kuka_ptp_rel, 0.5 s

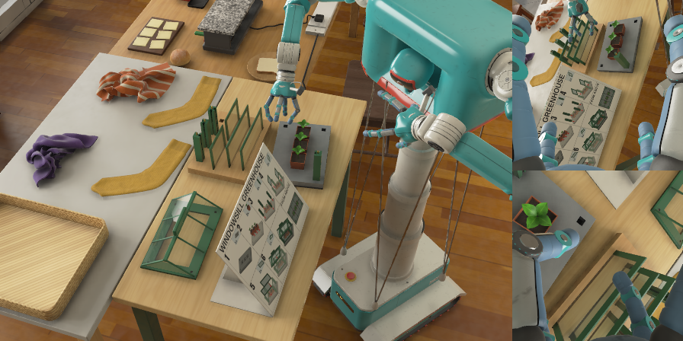R joints 3 69 -34 127 50 -44 95, 351 -291 215, 42 40 -81, 70 -72 1, 47, tips 0 -30 123, 95 0 109, 0 30 123, -93 0 111. L joints 39 67 -21 129 -56 64 -119, 314 145 518, -11 -85 -51, -99 5 13, 126, tips 0 73 123, 73 0 123, 0 -73 123, -73 0 123. Torso joints 664. Base. Camera 1186 932 1564, -35 -58 -73, -84 54 -3

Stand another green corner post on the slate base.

R: PTP_REL {A1 -0.47, A2 12.28, A3 0.90, A4 -17.46, A5 42.32, A6 16.87, A7 -37.47}
R: GRIP(46.7)
R: SET_ring({ring_x -1.0, ring_y 0.0, ring_z -0.6})
